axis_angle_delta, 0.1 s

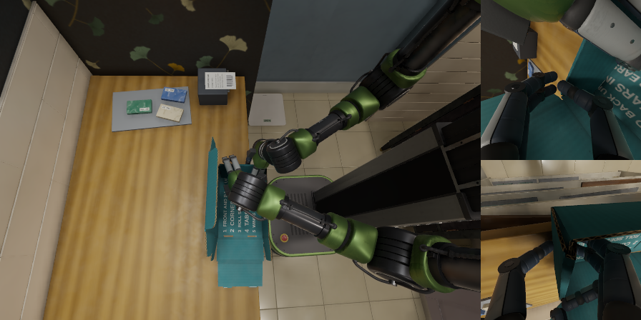R 410 -91 883, 30 20 -93, -6 98 19, 28, tips 0 -18 143, 12 28 146, -12 25 146. L 477 -97 946, 19 -77 -61, -15 59 -79, 0, tips 0 3 140, 12 -14 146, -12 -13 146. Base. Camera 505 143 1675, -8 -33 -94, -100 6 7

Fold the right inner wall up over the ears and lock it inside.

right position: 0.1 0.1 -0.1; rotation: 0.34 0.94 -0.06 0.2; gripper: 2.8; thumb: 0.0 -0.1 0.1; index: 0.0 0.0 0.0; middle: 0.0 0.0 0.0
left position: 0.0 0.1 -1.0; rotation: 0.71 0.58 0.39 0.4; gripper: 2.0; thumb: 0.0 2.0 0.8; index: 0.0 0.0 0.0; middle: 0.0 0.0 0.0
base: 0.0 0.0 0.0
